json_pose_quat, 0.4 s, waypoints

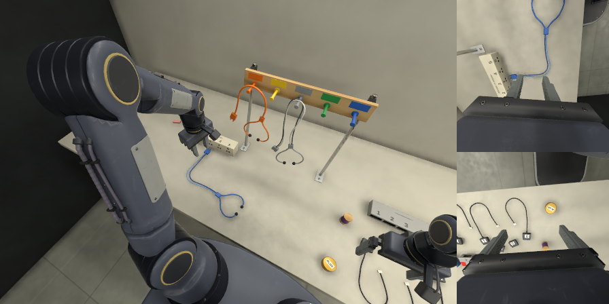R 308 -280 186, 0 0 -100, 0 100 0, 110. L 400 338 196, 7 -1 -100, -96 28 -7, 40. Base. Camera 38 35 770, 54 29 -79, 46 -89 0
{"right": {"position": [0.308, -0.280, 0.186], "rotation": [0.001, 0.000, -1.000, 0.000], "gripper": 0.110}, "left": {"position": [0.400, 0.338, 0.196], "rotation": [0.027, -0.600, 0.799, -0.023], "gripper": 0.040}, "base": [0.000, 0.000, 0.000]}

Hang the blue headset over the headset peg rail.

{"left": {"position": [0.355, 0.389, 0.063], "rotation": [0.002, -0.574, 0.819, -0.003]}}
